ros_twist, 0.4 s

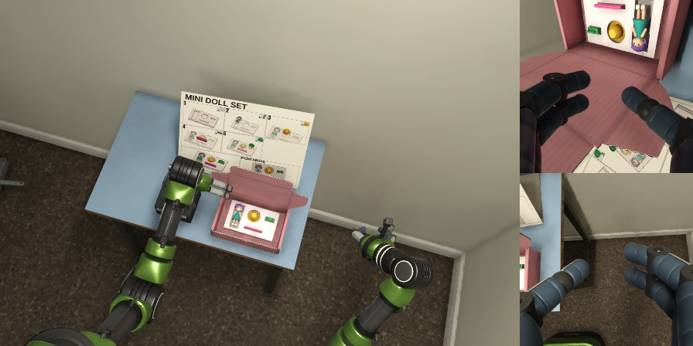R 618 -331 1114, 60 2 -80, 2 -100 0, 30, tips 0 -24 146, 12 23 147, -12 23 146. L 660 112 990, 18 -61 -78, 15 79 -59, 27, tips 0 22 145, 12 -22 146, -12 -22 146. Base. Camera 133 -53 2477, 38 4 -92, 26 -96 6

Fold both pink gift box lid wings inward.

right_twist: {linear: {x: 0.061, y: 0.095, z: -0.063}, angular: {x: 0.00, y: 0.06, z: 0.42}}
right_gripper: {position: 0.029}
right_thumb: {thumb_x: 0.000, thumb_y: 0.000, thumb_z: 0.000}
right_index: {index_x: 0.000, index_y: 0.000, index_z: 0.000}
right_middle: {middle_x: 0.000, middle_y: 0.000, middle_z: 0.000}
left_twist: {linear: {x: 0.039, y: 0.038, z: 0.010}, angular: {x: -0.50, y: 0.30, z: 1.09}}
left_gripper: {position: 0.030}
left_thumb: {thumb_x: 0.000, thumb_y: 0.000, thumb_z: 0.000}
left_index: {index_x: 0.000, index_y: 0.000, index_z: 0.000}
left_middle: {middle_x: 0.000, middle_y: 0.000, middle_z: 0.000}
cmd_vel: {linear: {x: 0.000, y: 0.000}, angular: {z: 0.000}}
